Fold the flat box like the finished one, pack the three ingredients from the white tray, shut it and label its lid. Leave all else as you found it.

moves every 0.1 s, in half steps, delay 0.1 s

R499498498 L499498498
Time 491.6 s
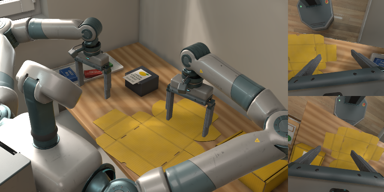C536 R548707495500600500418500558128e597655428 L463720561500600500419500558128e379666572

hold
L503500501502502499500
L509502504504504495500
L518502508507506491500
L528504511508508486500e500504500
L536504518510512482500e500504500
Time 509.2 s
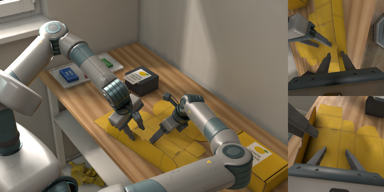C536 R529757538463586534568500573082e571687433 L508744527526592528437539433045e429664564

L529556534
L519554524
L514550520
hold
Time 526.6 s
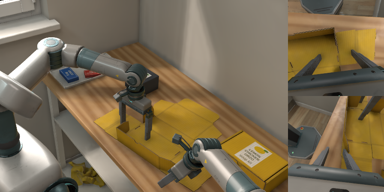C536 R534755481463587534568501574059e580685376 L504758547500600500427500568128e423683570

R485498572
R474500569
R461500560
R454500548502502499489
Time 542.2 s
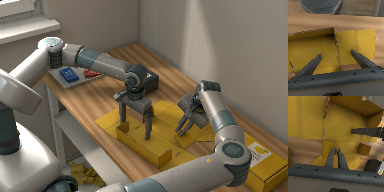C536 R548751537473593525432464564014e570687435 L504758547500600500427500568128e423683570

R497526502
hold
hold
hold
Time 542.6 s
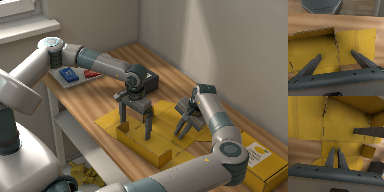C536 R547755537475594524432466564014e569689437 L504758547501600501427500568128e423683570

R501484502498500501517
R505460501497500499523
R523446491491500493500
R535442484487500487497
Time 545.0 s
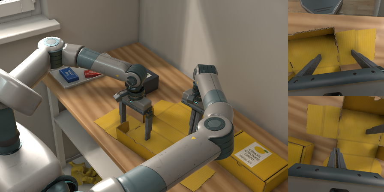C536 R560747529493599492427500568005e561677450 L504758547500600500427500568128e423683570

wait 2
R499498498
R498496497502500499500e500492500
R493490492503500498504
R486482485
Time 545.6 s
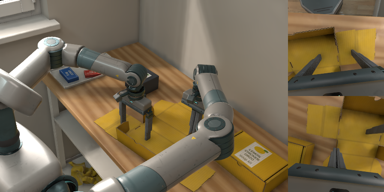C536 R560747529493600493427500568002e561677449 L504758547500600500427500568128e423683570

R479474476503500498500
R469470467502500496504
R459470459504500495500
R453476451506500494500
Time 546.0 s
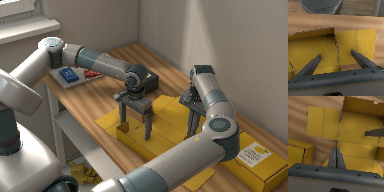C536 R558745526496600496427500569003e563674444 L504758546500600500427500569128e423683570

R447488446507500496500
R444502445507498496500
R446518448507498496500
R452532454504498495500
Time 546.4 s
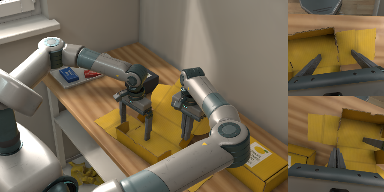C536 R551742519501600501428500569003e568670435 L504758546500600500428500570128e423683570

R460542463504498495500
R469548472503498498500e510514485
R479548480503498498500
R486544488
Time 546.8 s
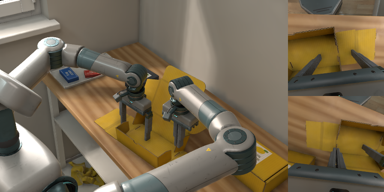C536 R545746512505600505428500570003e570671430 L504758546501600501428500570128e423683570

R491534493500498500500
hold
R499518503
hold
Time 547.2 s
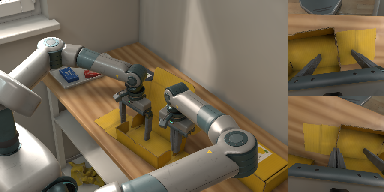C536 R543750510506600507428500569003e571671429 L504758546501600501428500570128e423683570

hold
hold
R499516503506498494490
R498520501510498489500
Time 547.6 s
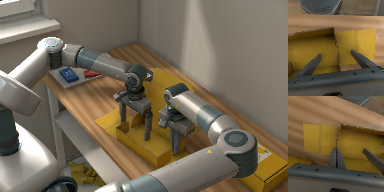C536 R543750510506600506428500569003e571672429 L504758546501600501428500570128e423683570

R498522501515498486500
R498520501512498488500 L496524500498496501475
R499518503508498493500 L492508495
L487492489498496501460
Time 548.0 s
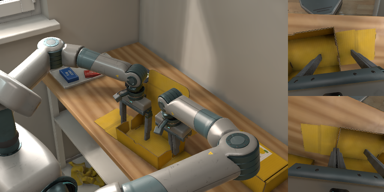C536 R543752510514598514427500569003e572671427 L504758547500600500428500569112e423683570

L481486483500498500464
L474486488500498500460
L478486494499500498468
R499508498 L486494499
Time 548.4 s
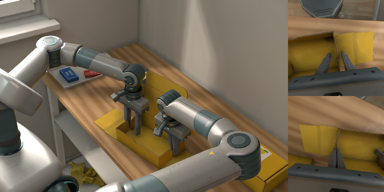C536 R543752511515598515427500569002e572671426 L501757545500600500427500568038e421682570

R499508498498500501500 L492498502
L496500500500500500500
hold
L499498498500500500472
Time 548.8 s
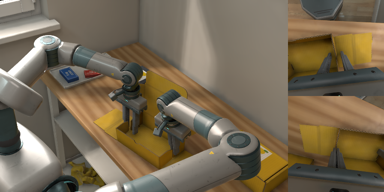C536 R543752511515598515427500569002e572671426 L500756545500600500427500568038e419682571

hold
hold
hold
L500500500500500500490
hold
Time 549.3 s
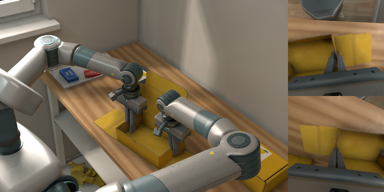C536 R543752511515598516427500569002e572671426 L500756545500600500427500568010e419682571

hold
hold
R499508498498500501526
L499506498
R498504497 L499510498
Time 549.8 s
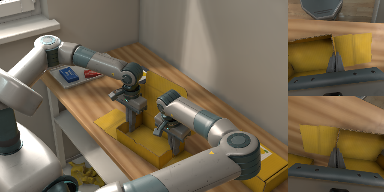C536 R543752511515598515427500569002e572671426 L500756545500600500427500568003e419682571

R499484498498500504500 L499520498
R498464497494500506500 L497530499
R498440497492502510500 L497536499
R496424498488502512500 L497542499500500500500
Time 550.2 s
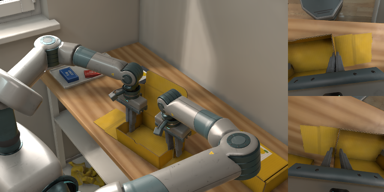C536 R542751510513598514427500569028e572671427 L500756545500600500427500568003e419682571

R496418498487502513500
R495420496488502512500
R496446498491502508500
hold
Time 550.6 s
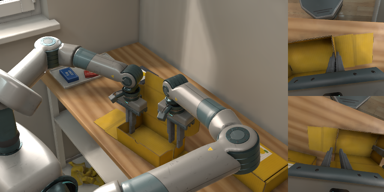C536 R542739510507599507428500570028e570666427 L500758545500600500427500568003e420683571

hold
hold
hold
R501524502503500498500
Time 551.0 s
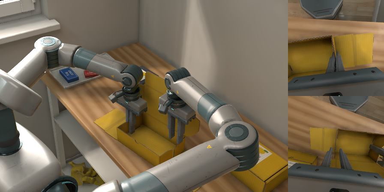C536 R542735510505600505429500570028e570664428 L500758545500600500427500568003e420683571

R504548502504498495500e504518500
R504574502508498493500
R504584502508496493500
R502580503508496493500
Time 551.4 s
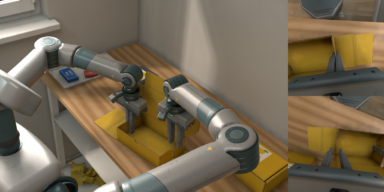C536 R542743510508599508428500569028e570666427 L500758545500600500427500568003e420683571

R502568503506498494500
R502542503
R500522500503500498500
R500506500
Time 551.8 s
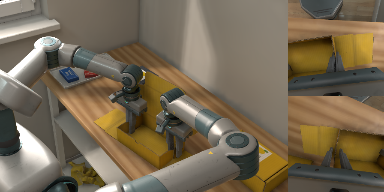C536 R543753510511599511427500569028e572672428 L500758545500600500427500568003e420683571

R500500500502500499486
hold
hold
hold
R500500500500500500486
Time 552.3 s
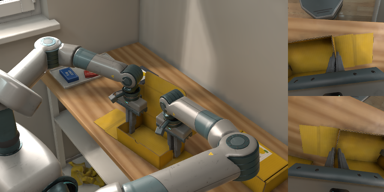C536 R543754510511599512427500569014e572673427 L500758545500600500427500568003e420683571

hold
L497526499
L497520499
L496514500
L496506500
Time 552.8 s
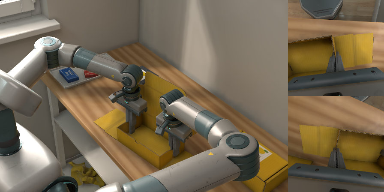C536 R543754510511599512427500569003e572673427 L500758545500600500427500568003e420683571

R500500500498500501500 L496500500
R501496502491500508500 L496492500
R501492502485500514500 L496486498
R503490501485500514500 L496486498
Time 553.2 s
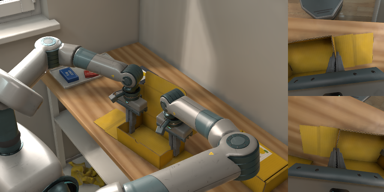C536 R543754511510599510427500568003e572673427 L500758545500600499427500568003e419683571

R499494498490500511500 L499488498502500499523
R501494497491500508500 L499492498502500496500
R500494500490500511500
R501494502488500512500
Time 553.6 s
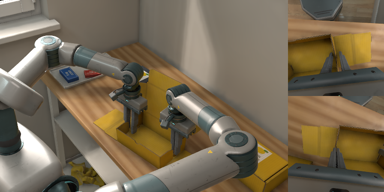C536 R543752511503600503427500568003e571673429 L500756545499600500427500568026e419682571

R499494503490500511500 L500500500
hold
R498498501498500504500
hold
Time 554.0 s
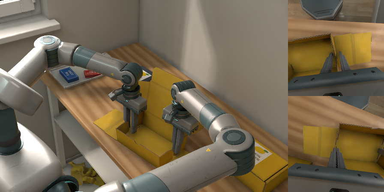C536 R543751511498600498427500568003e570674432 L500756545500600500427500568026e419682571

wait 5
L498500497
hold
R499500498
hold
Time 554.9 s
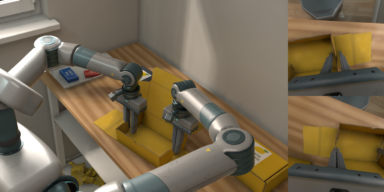C536 R543751511498600497427500568003e570674432 L500756545500600500427500568026e419682571

hold
L498498497500498500484
L496496493500498500474
hold
L499498494500498500500
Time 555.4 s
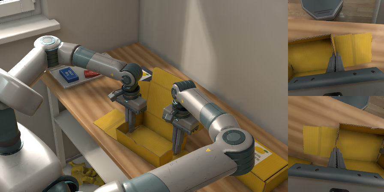C536 R543751511498600497427500568003e570674432 L499756544500600500426500567003e419682571

L500498496
hold
hold
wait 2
R499500498500500500526
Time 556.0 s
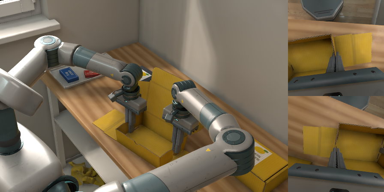C536 R543751511498600497427500568003e570674432 L499756544500600500426500567003e419682571

L499504498
R499496498502500499500 L499510498
R498472497505500497500 L497518499
R496444493509498492500e500464484 L497526499
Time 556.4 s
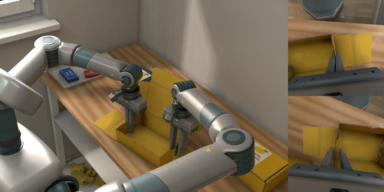C536 R543751511498600497427500568029e570674432 L500756544500600500426500567003e419682571

R494416490512498488500e499446475 L497534499
R493406488513498487500e499442470 L497538499
R495428491e498456478 L497530499
R497458495
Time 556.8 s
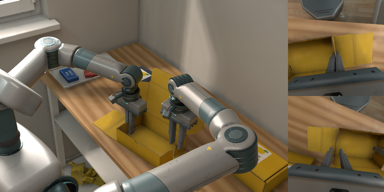C536 R543741510503600503426500568029e570667428 L500758544500600500426500567003e419683571

hold
hold
hold
R521504481501502502495
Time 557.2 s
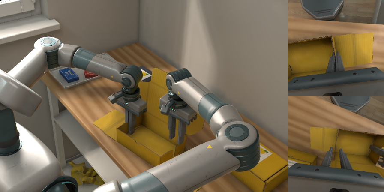C536 R542736509505600505426500567029e570663427 L500758544500600500426500567003e419683571

R543510458501504506488
R570518433504508511500
R586522417505512516493
R595526409506514518500 L497528499495500496500
